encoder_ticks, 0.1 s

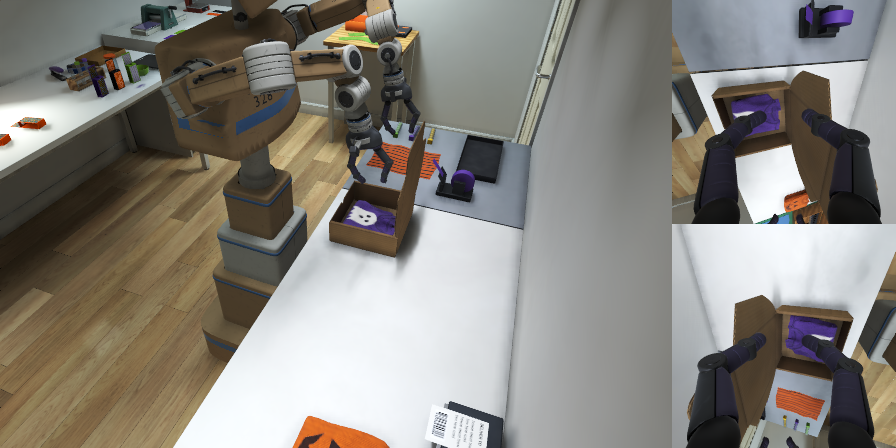R joints 117 15 -111 96 -69 10 -11, 460 -142 291, 25 4 -97, -97 -2 -25, 42, tips 0 -29 146, 0 29 147. L joints 116 16 -110 97 -71 8 -8, 457 148 290, 26 -3 -97, 97 2 26, 41, tips 0 29 146, 0 -29 147. Torso joints 571. Base. Camera 734 -1075 947, -29 71 -64, 93 38 0
3377,2218,788,3137,1260,2157,1928,42,0,-29,146,0,29,147,3370,2232,801,3154,1245,2141,1956,41,0,29,146,0,-29,147,571,0,0,2048

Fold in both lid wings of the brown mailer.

3376,2179,759,3022,1254,2200,1849,40,0,-29,146,0,28,146,3381,2194,761,3058,1251,2185,1898,40,0,29,146,0,-28,147,571,0,0,2048
